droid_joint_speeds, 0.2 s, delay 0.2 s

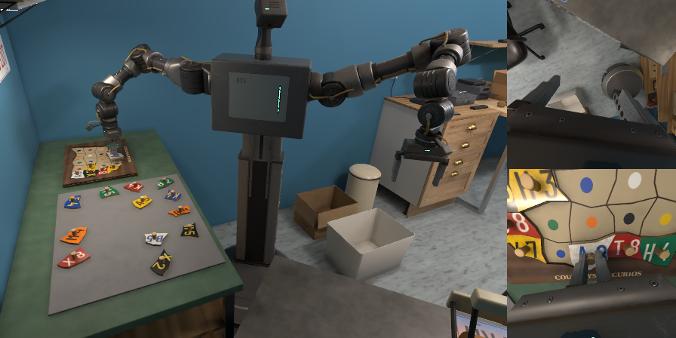R joints 82 130 -116 100 -57 0 -76, -2 -695 44, 0 0 -100, -71 -70 0, 15. L joints -13 118 6 120 -69 19 129, 360 522 257, 0 0 -100, 0 -100 0, 110. Torso joints 794. Base. Camera 1286 155 718, -88 -12 -46, -16 99 4

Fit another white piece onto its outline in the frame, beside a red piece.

[0.03, 0.00, -0.07, -0.02, 0.04, -0.02, -0.02, 0.91, 0.00, 0.00, 0.00, 0.00, 0.00, 0.00, 0.00, 0.00, 0.000, 0.000, 0.000, 0.00]
